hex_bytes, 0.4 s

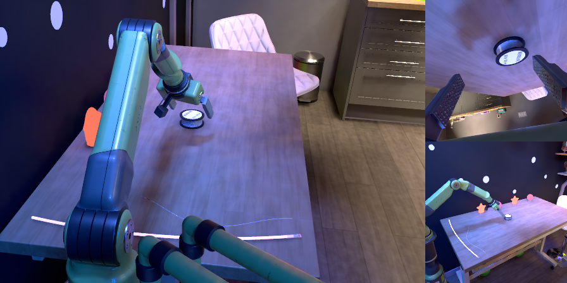R -37 541 1126, 23 76 60, -92 -2 38, 104. Camera 1512, 2 50 87, 100 -4 0

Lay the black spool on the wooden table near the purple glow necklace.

77995BAB27DA763788000
